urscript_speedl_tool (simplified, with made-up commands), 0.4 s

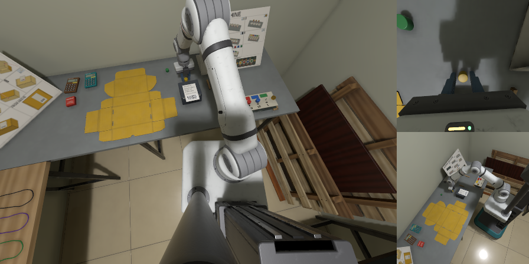R -82 680 640, 0 100 -1, 94 0 33, 32. Base. Camera 696, 0 93 36, 100 0 0

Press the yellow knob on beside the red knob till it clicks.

speedl(in_tool([-0.001, 0.002, 0.004, 0.00, 0.00, 0.00]), a=5)
rq_move(254)
set_base([0.000, 0.000, 0.000])
